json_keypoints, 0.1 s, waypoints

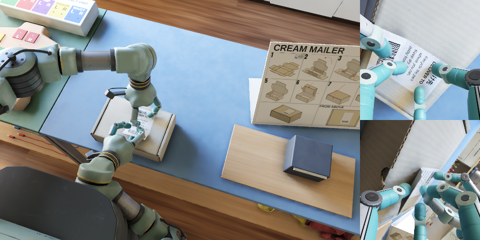R 428 -50 107, 80 -2 -60, 60 -2 80, 26, tips 0 -23 148, 17 10 146, -17 10 146. L 495 -53 92, -24 1 -97, 51 85 -12, 40, tips 0 27 145, 26 -15 147, -23 -14 145. Base. Camera 166 -278 921, 39 11 -92, 29 -96 1
{"right": {"points": [332.4, -47.0, 179.2, 414.6, -49.2, 88.9, 442.2, -50.0, 125.6], "thumb": [0.0, -23.2, 148.1], "index": [16.7, 10.1, 146.2], "middle": [-17.3, 10.3, 146.3]}, "left": {"points": [523.3, -53.6, 209.0, 510.1, -27.1, 88.9, 479.5, -78.3, 96.0], "thumb": [0.0, 27.1, 145.1], "index": [26.1, -15.3, 146.7], "middle": [-23.1, -13.7, 145.4]}, "base": [0.0, 0.0, 0.000]}

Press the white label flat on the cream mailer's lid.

{"right": {"points": [325.6, -46.5, 180.7, 408.4, -48.5, 91.1, 434.6, -49.2, 126.0], "thumb": [0.0, -21.2, 146.1], "index": [16.9, 10.0, 146.1], "middle": [-16.9, 10.9, 146.6]}, "left": {"points": [522.9, -52.7, 202.9, 511.6, -22.0, 82.1, 475.2, -82.8, 91.2], "thumb": [0.0, 36.0, 148.5], "index": [26.7, -15.9, 146.9], "middle": [-30.3, -17.3, 147.1]}, "base": [-0.1, 0.0, -0.001]}
